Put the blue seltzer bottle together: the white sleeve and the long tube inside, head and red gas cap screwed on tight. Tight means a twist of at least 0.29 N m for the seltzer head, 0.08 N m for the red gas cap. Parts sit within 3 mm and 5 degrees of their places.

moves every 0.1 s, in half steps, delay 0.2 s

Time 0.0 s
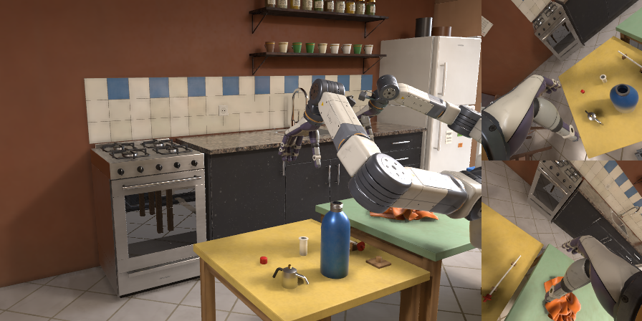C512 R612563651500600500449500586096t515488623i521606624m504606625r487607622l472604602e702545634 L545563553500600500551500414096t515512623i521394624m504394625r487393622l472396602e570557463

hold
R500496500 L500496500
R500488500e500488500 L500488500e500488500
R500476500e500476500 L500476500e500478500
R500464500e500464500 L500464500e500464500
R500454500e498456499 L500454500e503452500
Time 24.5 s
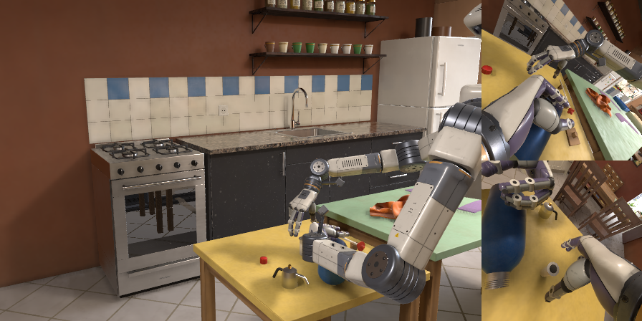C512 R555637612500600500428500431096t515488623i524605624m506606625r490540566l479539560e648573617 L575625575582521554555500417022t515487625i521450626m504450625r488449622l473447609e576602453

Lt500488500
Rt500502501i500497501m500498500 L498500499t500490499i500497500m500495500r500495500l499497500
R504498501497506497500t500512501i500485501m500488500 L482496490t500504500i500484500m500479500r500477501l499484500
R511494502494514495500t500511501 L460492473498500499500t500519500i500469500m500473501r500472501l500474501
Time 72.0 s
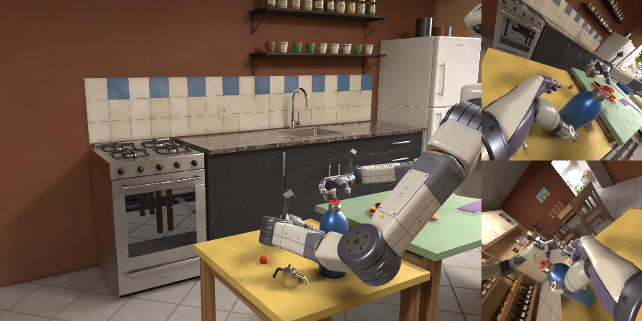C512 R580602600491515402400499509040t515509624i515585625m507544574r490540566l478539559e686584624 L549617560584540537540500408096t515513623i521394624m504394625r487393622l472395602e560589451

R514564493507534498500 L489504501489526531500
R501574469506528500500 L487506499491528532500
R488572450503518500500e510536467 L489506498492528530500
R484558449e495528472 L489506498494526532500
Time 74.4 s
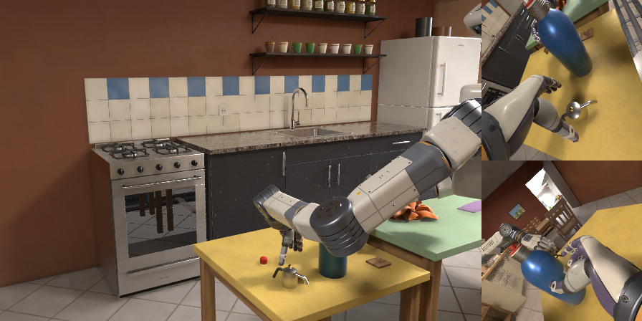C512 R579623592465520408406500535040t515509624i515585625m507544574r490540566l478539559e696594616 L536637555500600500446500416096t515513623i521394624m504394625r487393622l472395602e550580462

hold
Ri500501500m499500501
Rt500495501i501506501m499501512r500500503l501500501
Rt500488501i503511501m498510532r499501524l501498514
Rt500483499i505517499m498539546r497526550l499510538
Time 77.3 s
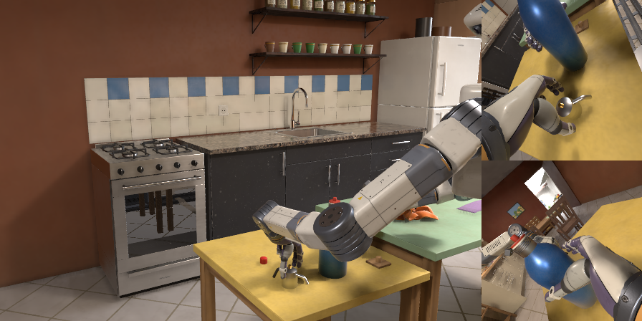C512 R574626579465521409407500536096t515488623i521605624m503607626r487607622l472604602e693597611 L536649555500600500445500416072t515497624i524410625m506410625r490460566l479461560e553584465

hold
hold
hold
Rt500509501m501495499r500495500l500497502 Lt500494500i500506500m500505500
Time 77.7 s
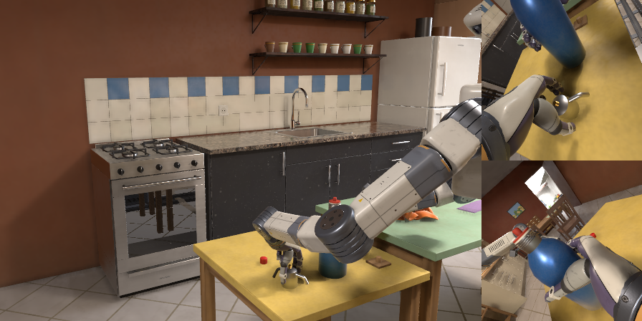C512 R573627575465521409407500536096t515488623i521606624m503607626r487607622l472604602e692599610 L536652555500600500445500416072t515497624i524410625m506409625r490460566l479461560e554585466

hold
Rt500508501m500496500r500495500l501496502 Li500506500m500505500
Rt500500501m500494500r500495500l501496502 Lt500495500i500506500m500505500
Rr500495500 Lt500495500i500506500m500505500
R498500499m500495500r500495500 Li500505500m500505500
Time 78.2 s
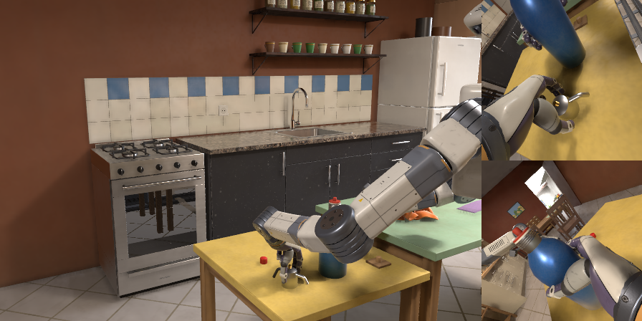C512 R573627575465521409407500536094t515495624i521606624m504602625r487601622l472600604e692598610 L536652555500600500445500416061t515492624i524416625m506415625r490460566l479461560e554585466

Rm500499500r500498500l500499501 Lt500496500i500505500m500505500
Rt500516503i500493502m500497500 Lt499496500i500505500m500505500
Rt501528503i500488503m500494500r500497500 Lt499496500m500505500
Rt501534502i500485503m500491500r500496501 Lt500496500i500499500m500505500
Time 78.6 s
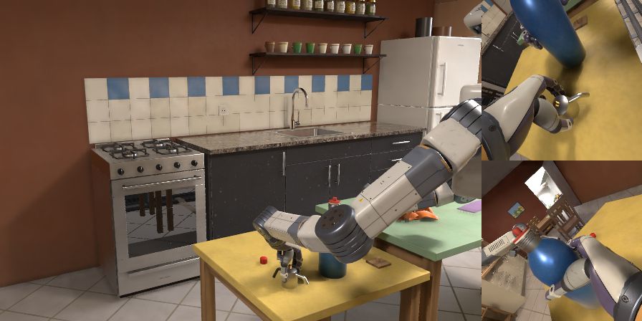C512 R573627575465521409407500536096t515491624i521606624m504598625r487597621l472598606e692599610 L536652555500600500445500416049t515486624i524423625m506421625r490460566l479461560e554585466

Rt500529501i500487503m500490500r500494501 Lt500501500i500499500m500505500
Rt499527500i500486503m500487500r500493501l499500500 Lt501493499i499504500m500503499
Lt501482497i499510499m500508497r500500497l500500498
Lt502471493i499514497m500512495
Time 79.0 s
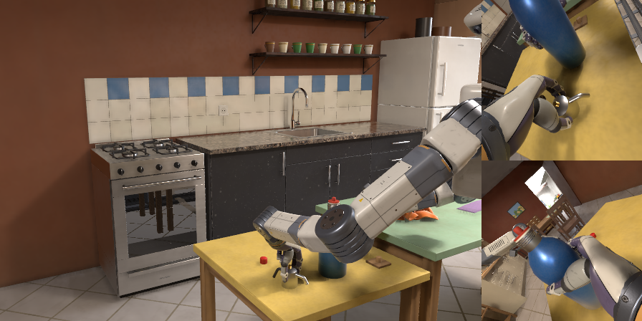C512 R573627575465521409407500536086t516499625i521602625m504598625r487598622l473596607e692599610 L536652555500600500445500416045t515485624i524424625m506425626r490460566l479461560e554585466

Ri500488503m500489500 L500496500t502471493m500513496r500500497l501500497
L500484500t502471493i499514497m500514496r500500497l501499497e491488495
L500470500
L500456500r500500497l500500498
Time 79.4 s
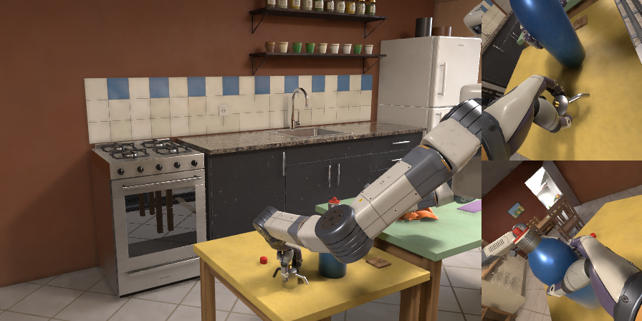C512 R573627575465521409407500536087t515498625i521602625m504597625r487597622l472594607e692599610 L536651555500600500445500416041t515482624i524427625m506425625r490460562l479461557e553585465

L501454498r500500497l500500498
L498468499
Lr500499497l500499498
hold
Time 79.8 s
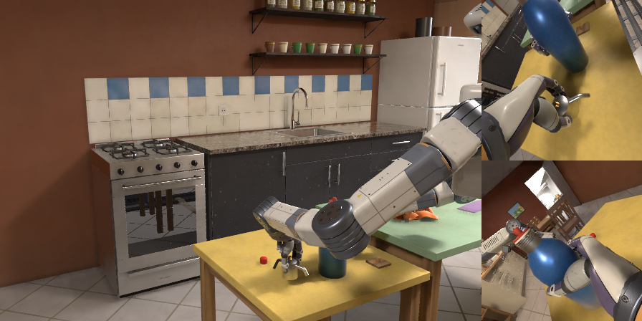C512 R573627575464521409407500536087t515497625i521603625m504597625r487597622l472594607e692599610 L536643555500600500445500416041t515482624i524427625m506426625r490460559l479460554e551581463

hold
L502472501t503471492r500499499l500499498
L503442503
L505410504500496500500
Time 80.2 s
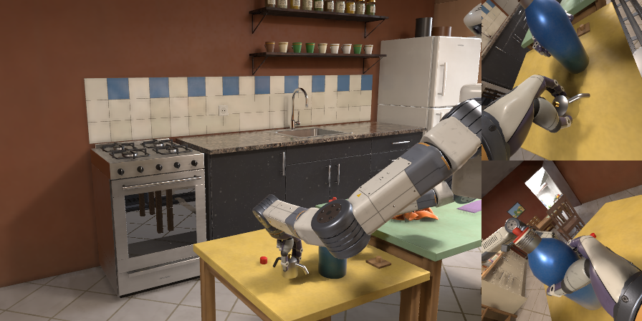C512 R573627575465521409407500536087t515497625i521602625m504596625r487597622l472595607e692599610 L536642555500600500445500416041t515482624i524427625m506425625r490459557l478459552e551581463

L512396505500490500500r500499499
L516388509500486500500
L522388511498484499500
L522386514498482499500
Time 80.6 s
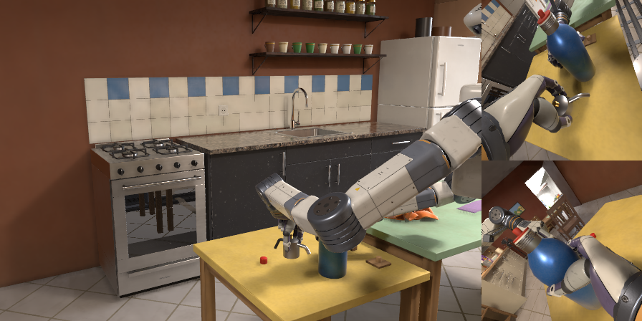C512 R573627575465521409407500536087t515497625i521602625m504597625r487597622l472595607e692599610 L538623556500600500450500413041t515482624i524427625m506425625r490458556l478458551e547575460

L524386515500482500500
L525386514500482500500e479460503
L527390515500482500500
L540400521500480500500
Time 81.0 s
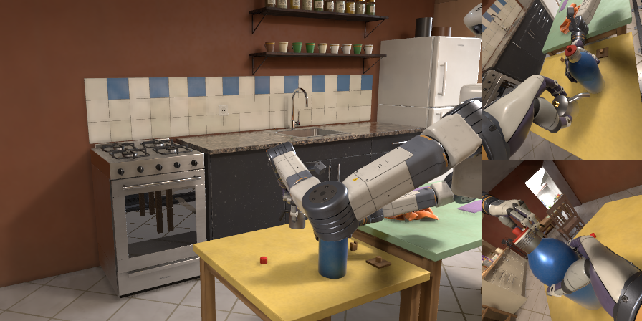C512 R573627575465521409407500536087t515497625i521602625m504597625r487597622l472595607e692599610 L543600559500600500461499408041t515482624i524427625m506425625r490458556l478458551e544568460

L559418533501478498500
L580450545501478498500
L593480552498480499500
L599500554498482499500
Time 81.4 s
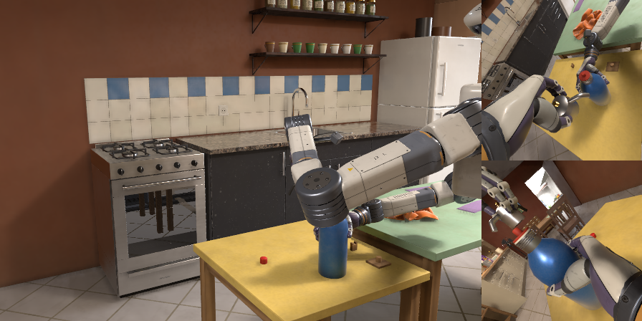C512 R573627575465521409407500536087t515497625i521603625m504597625r487597622l472595607e692599610 L553584565500600500475500403041t515482624i524427625m506425625r490458556l478458551e541564466

L594506553500484500500
L568522538502488501500
L537536519
Rt499528501i499488503r501494501 L513532503
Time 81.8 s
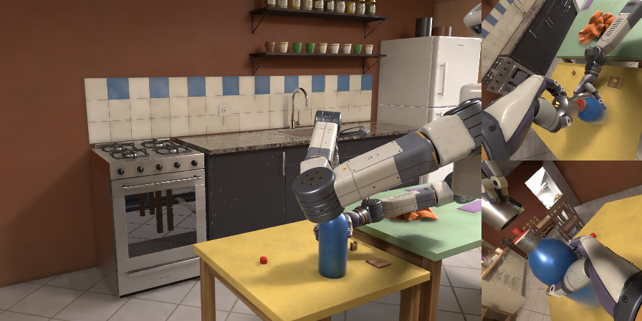C512 R573627575465521409407500536087t515498625i521603625m504597625r487597622l472595607e692599610 L571585575500600500485499401041t515482624i524427625m506425625r490458556l478458551e543568479

L503512500501500498500
hold
hold
Rr501496500 L500502497
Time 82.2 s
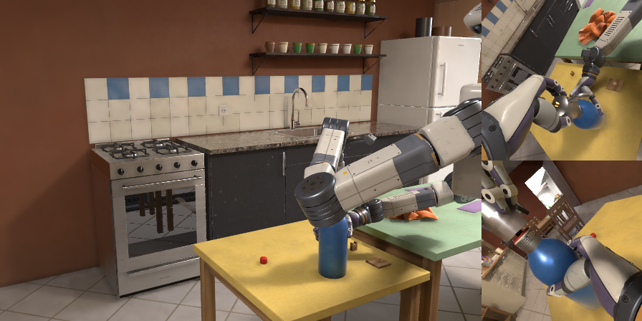C512 R573627575465521409407500536087t515497625i521604625m504596625r488596622l472595607e692598610 L573589576500600500486500401041t515482624i524427625m506425625r490458556l478458551e544570479

L501504496
L501508496
L501508498
Ri500487503r500495501 L501510498
L500508500
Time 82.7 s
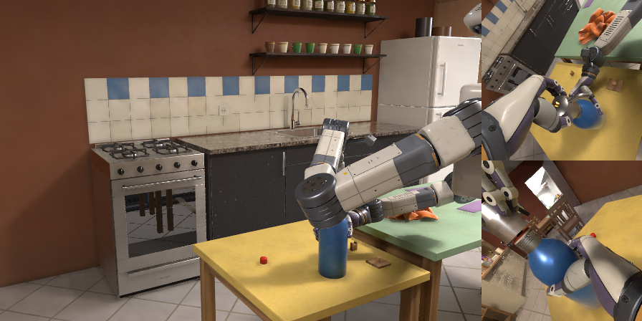C512 R573627575465521409407500536087t515497625i521604625m504596625r488597622l472595607e692598610 L573591575500600500486500401041t515482624i524427625m506425625r490458556l478458551e544571478

L500510500
L500508500
L500508500
L500508500
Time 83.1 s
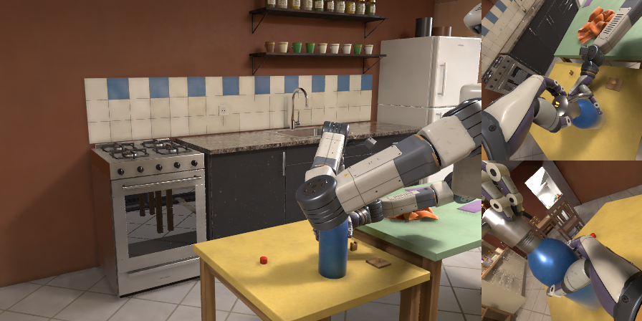C512 R573627575465521409407500536088t515496625i521604625m504596626r488596622l472595607e692598610 L573593575500600500486500401041t515482624i524427625m506425625r490458556l478458551e544572477

hold
hold
hold
L500504500500532500500
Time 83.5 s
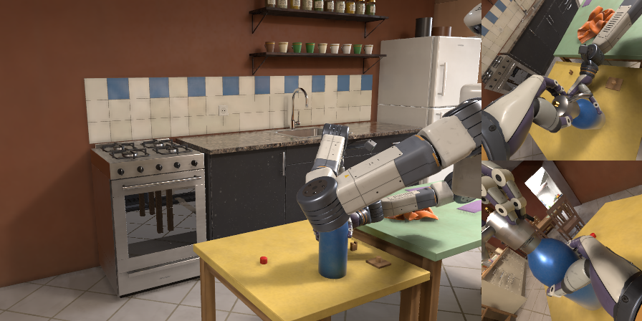C512 R573627575465521409407500536088t515496625i521604625m504596626r488596622l472595607e692598610 L573594575500600500486500401041t515482624i524427625m506425625r490458556l478458551e545572477

L498504499500564500500
L498504499500580500500
L500504500500584500500
L500504500500586500500
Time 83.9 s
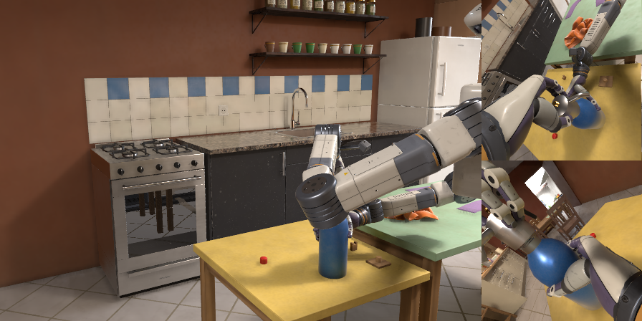C512 R573627575465521409407500536088t515496625i521604625m504596626r488596622l472595607e692598610 L573594575500600500454500411041t516482624i524427625m506425625r490458556l478458551e543570479

L500504500500582497500
L500504500500554497500
hold
L500502500500506500500
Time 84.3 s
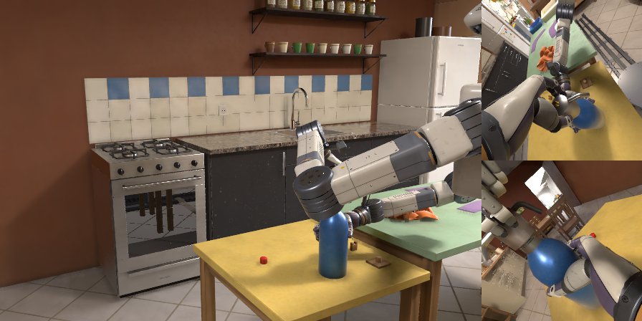C512 R573627575465521409407500536088t515496625i521604625m504596626r488596622l472595607e692598610 L573594575500600500417500444041t516482624i524427625m506425625r490458556l478458551e543568487

hold
Rt500530501m501491500r500497500
L500504500t500485498i499507499m500507499
Lt499500500i500501500m500501500
Lt500502500i500498500m500498500
Lt500504500i500496500m500496500
L498500509500498500500t500509500i500489500m500489500r500501502l500501501
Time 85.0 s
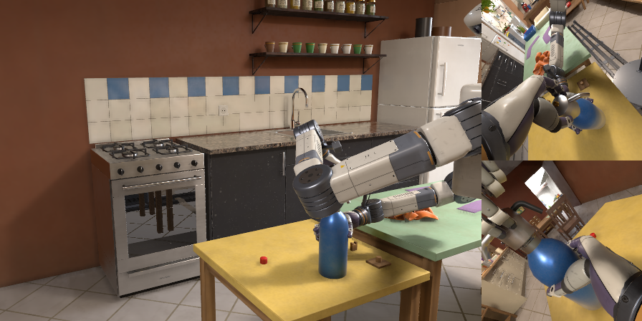C512 R573627575465521409407500536088t515496625i521604625m504596626r488596622l472595607e692598610 L573594575500600500416500446044t516484624i525425625m506424625r490458556l478458551e543567487

L496492523500496500500t499523499i500478500m500478500r500503503l501503503
L497488540500492500500t500523500i499475500m500473500r500501506l501502505
L504492554500490500500t500517499r500501504
L514498560500486500500t500509498r500500503
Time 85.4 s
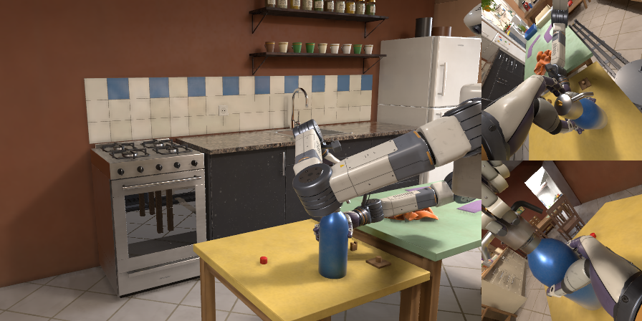C512 R573627575465521409407500536088t515496625i521604625m505596626r488596622l472595607e692598610 L572593579500600500417500444085t516504624i525403626m506403626r490460559l479461554e544567491

L524500561500484500500t499504499i500497499r500500502l500499503
L533500553500482500500r500500502
L541500544502482501500r500500502l500500502
L549500529502482501500t500499500r500500502l500500501
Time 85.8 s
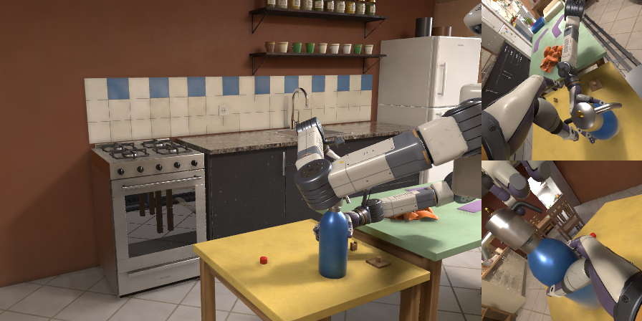C512 R573627575465521409407500536088t515496625i521604625m505596626r488596622l472595607e692598610 L577593590500600499423500436096t515513623i524395625m506394625r490460563l479460557e547567500

L553500512502482501500t500497501r500500502
L552500492501480498500t501496502l500500501
L544500474501480498500
L530502460500480500500t504497501l501501501
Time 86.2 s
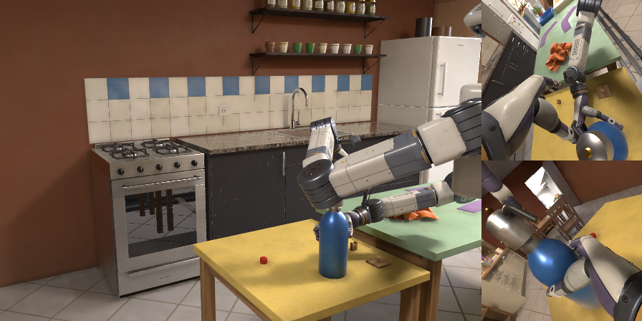C512 R573627575465521409407500536088t515496625i521603625m505596626r488596622l472595607e692598610 L587593594500600500432500426096t512513622i524394624m506394625r490460565l478460559e549568503

Rt501530501i500488503m499491500r500496500 L513502448500482500500
L495502445500482500500
L475500446500480500500t504502500
L457500458498480499500e482492442
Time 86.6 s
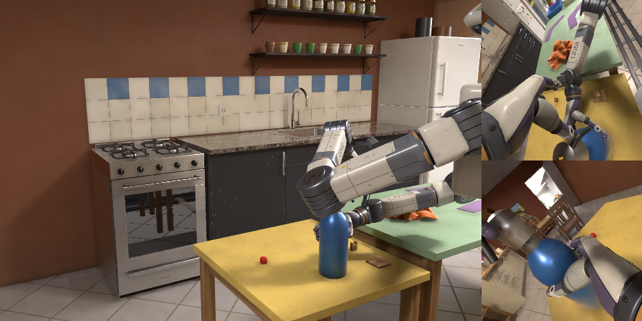C512 R573627575465521409407500536088t515496625i521603625m504596626r488596622l472595607e692599610 L590593584500600500442500418096t514509624i524394624m506394625r491460566l479461560e547571494

L443500469498480499500t503504499
L435500486500482500500
L431502503500482500500t499505498
L435502523499482502500t500506498
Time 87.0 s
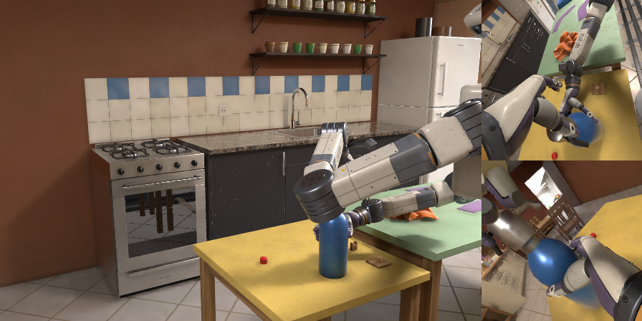C512 R573627575464521409407500536088t515496625i521603625m504596626r487596622l472595607e692599610 L580593578501600500454500411096t519509624i524394624m506394625r491460566l479461560e544569483

L443500541499480502500t498505498
L461500554500482500500
L476500561500482500500t497501499
L496500563502482501500
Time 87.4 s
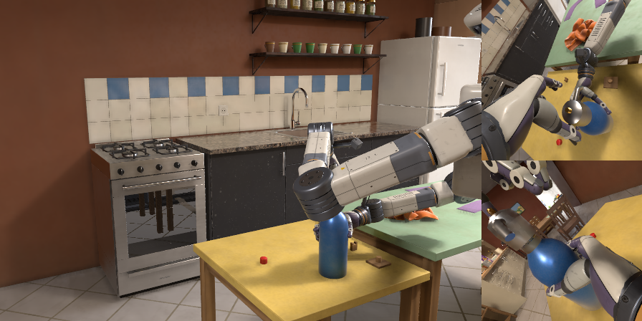C512 R573627575464521409407500536088t515496625i521603625m504596626r487596622l472595607e692599610 L569593585501600499466500406096t520516622i524394624m506394625r491460566l479461560e544568486

L513500559502482501500t497497501
L530502548502482501500t496495502
L542502531500480500500t496494502
L549502514500480500500t498493502
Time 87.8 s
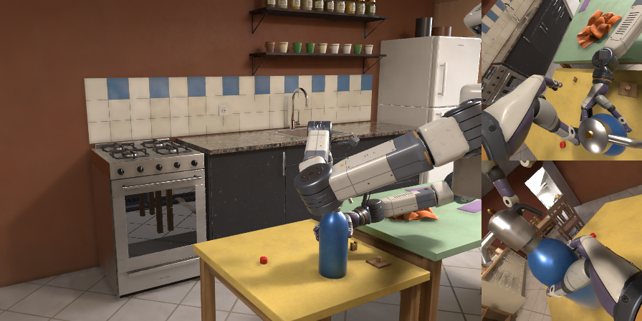C512 R573627575465521409407500536088t515496625i521603625m504596626r487596622l472595607e692599610 L570593596500600500478500402096t516517621i524394624m506394625r491460566l479461560e546568496

L552502495500482500500t504495502
L548502475500482500500t508497502
L535500459500480500500t506498501
L518500446500480500500t505500500
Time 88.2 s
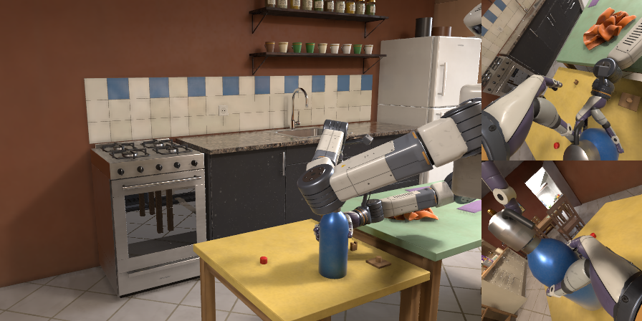C512 R573627575465520409407500536088t515496625i521603625m504595626r487596622l472595607e692599610 L580594596500600500491500400096t513510623i524394624m506393625r491460566l479461560e548571499

L502500440500480500500t503502499
L483502440500480500500t503503499
L465502446500482500500t502505499
L449500458498482499500t501506498
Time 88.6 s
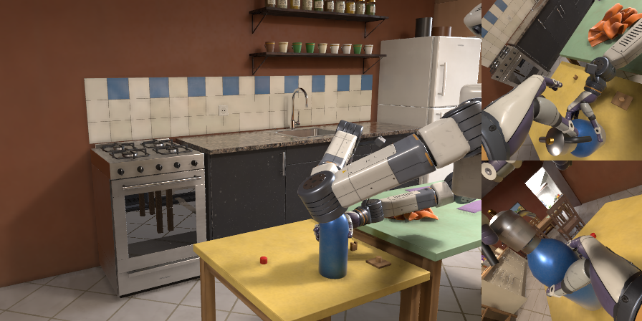C512 R573627575465521409407500536088t515496625i521603625m504595626r487596622l472595607e692599610 L581594585500600500505500400096t518507624i524394624m506394625r491460566l479461560e547573490

L437500472497482500500
L431500491499480502500t499506497
L431502509499482502500t499506497
L440502527500482500500e495488512
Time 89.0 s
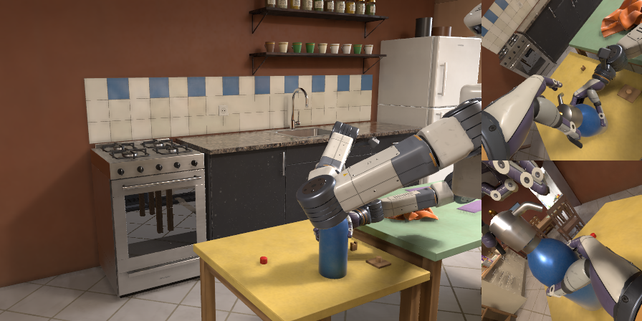C512 R573627575464521409407500536088t515496625i521603625m504595626r487596622l472595607e692599610 L569594579500600500518500402096t521513622i524394624m506394625r491460566l479461560e545572482

L452502543500482500500t498502499
Rt499531501i499490503m501491500r500495500 L467500553500482500500
L487502558500482500500t497498501
L505502555502482501500
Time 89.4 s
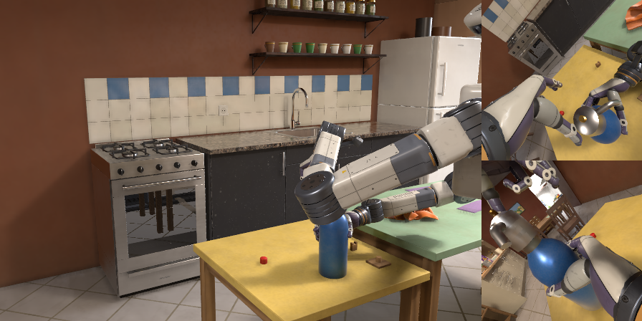C512 R573627575464521409407500536088t515496625i521603625m504596626r487596622l472595607e692599610 L559594587501600499530499405096t520519619i524394624m506393625r491460566l479461560e545570487

L525502548502480501500t498497501
L539502534500480500500t501497501
L551502518500480500500t505498501
L555502498502480501500t507501500
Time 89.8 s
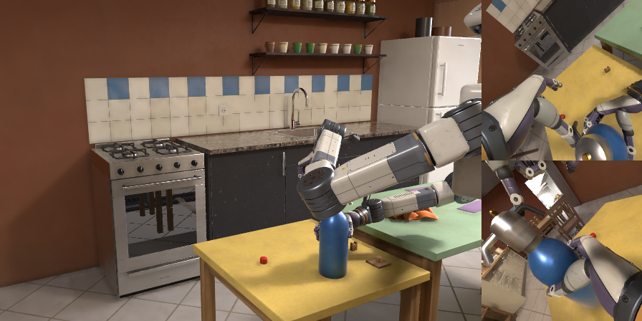C512 R573627575465521409407500536087t515497625i521602625m505596626r487596622l472595607e692599610 L562594596500600500542499409096t510515620i524394624m506393625r491460566l479461560e548571498

L554502478502480501500t506503499
L544502459500480500500
L529500446500482500500
L511500438498482499500e494508468
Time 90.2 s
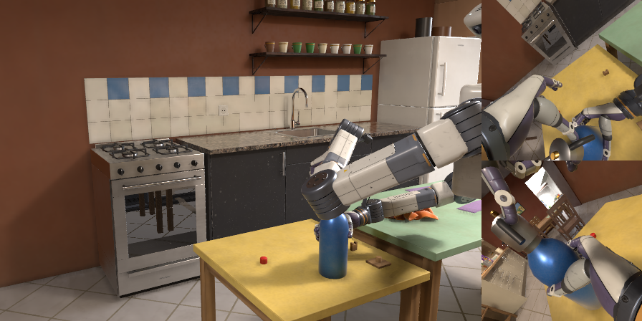C512 R573627575465521409407500536087t515497625i521603625m504596626r487596622l472595607e692599610 L572594593500600500554500416096t516513621i524394624m506393625r491460566l479461560e551575501

L493502435498482499500e489504458
L473502440498480499500t500503499
L457502446499480502500t498502499
L449500461499482502500
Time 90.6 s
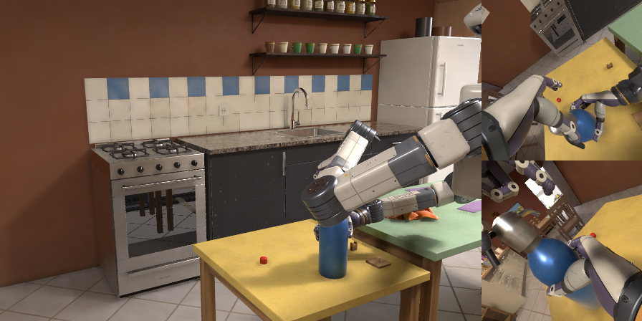C512 R573627575465521409407500536087t515497625i520603625m504596626r487596622l472595607e692599610 L572594580500600501564500424096t519515621i524394624m506393625r491460566l479461560e550576493

L452500476498486499500t497501500
L460502489498490499500t496500500
L470502498500494500500
L490502496499496502500t496499500
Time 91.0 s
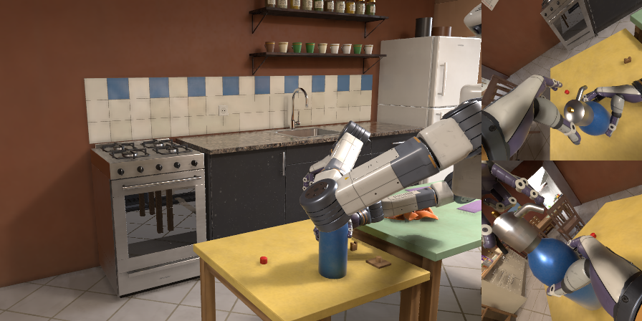C512 R573627575465521409407500536087t515497625i520603625m504596626r487596622l472595607e692599610 L562594575501600500572500431096t519517620i524394624m506393625r491460566l479461560e548576486

L516504490
L539504489500500500500t497499500
L552504495t499498502
L549502505t500497503
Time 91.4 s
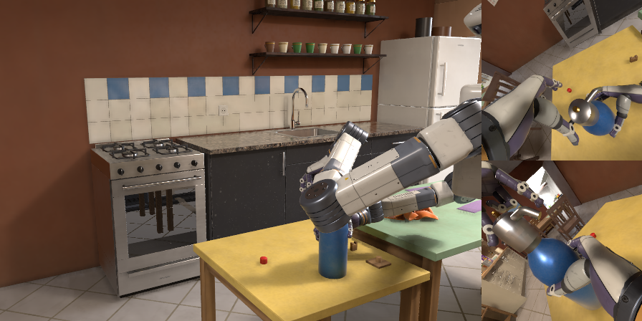C512 R573627575465521409407500536087t515497625i520603625m504596626r487596622l472595607e692599610 L564595573500600500574500432096t515516620i524394624m506393625r491460566l479461560e548577486

Rt499529501i501491503m500490500r500493501 L540502511
L526502512t500498501
hold
hold
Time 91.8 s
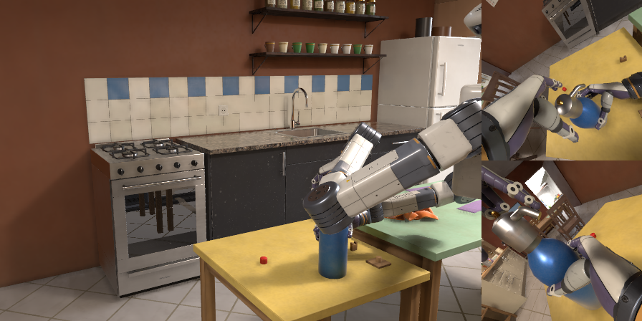C512 R573627575465521409407500536088t515497625i521604625m504596626r487596622l472595607e692599610 L572596575500600500573500432096t515513623i524394624m506393625r491460566l479461560e551579491

Rr500495501
L500500500
Lt500495501i500505501m500505500
Rt500531501i500489503
Li500506501m500505500
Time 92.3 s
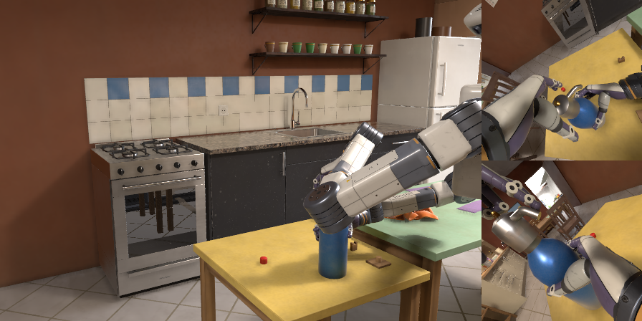C512 R573627575465521409407500536088t515497625i521604625m504596626r487596622l472595607e692599610 L573596575500600500573500432096t515511623i524396625m506394625r491460566l479461560e551579492

Lt500493500i500505500m500505500
Li500505500m500505500
Lt500494500i500504500m500505500
Lt500494500i500504500m500505500
